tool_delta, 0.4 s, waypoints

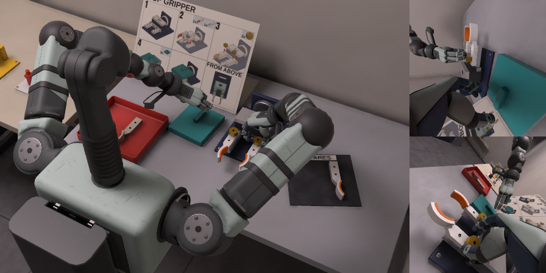R 143 1091 1001, 1 100 -1, -83 1 56, 34, tips 18 16 104, 20 62 105, 5 64 106, -8 34 53. L -26 1089 1149, 28 81 51, -88 0 48, 47, tips 13 -9 104, 20 -69 105, 6 -69 105, -9 -34 55. Base. Camera 1173, 0 73 68, 100 1 0

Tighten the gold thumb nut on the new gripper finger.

R498497502500500499505t494497500i500502500m500500500r500500502 L499497501500500500501t500500500i500500500m500500500r500500500 B500500500
